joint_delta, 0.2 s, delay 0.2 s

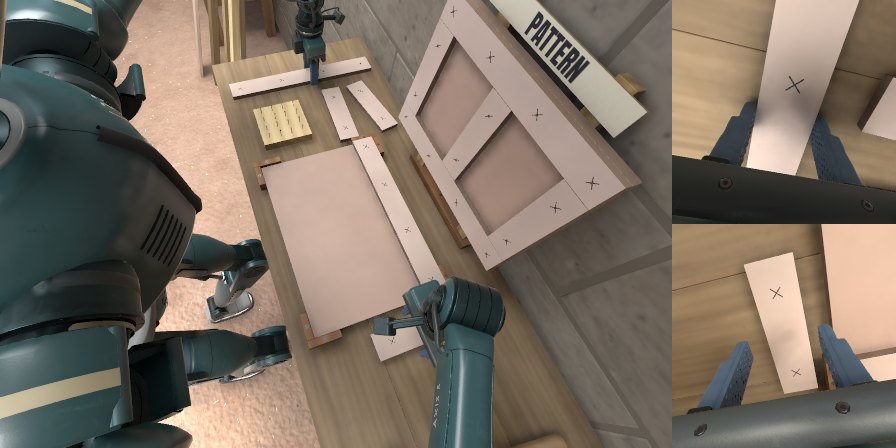R joints 94 56 -103 109 -91 79 -128, 435 -252 72, 0 1 -100, 0 100 1, 61. L joints 96 65 -118 78 -83 68 11, 474 474 14, 0 1 -100, 0 -100 -1, 49. Torso joints 352. Base. Camera 252 -264 646, 19 39 -90, 94 -34 5

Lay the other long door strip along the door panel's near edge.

L550527516562483554518488 B500500500
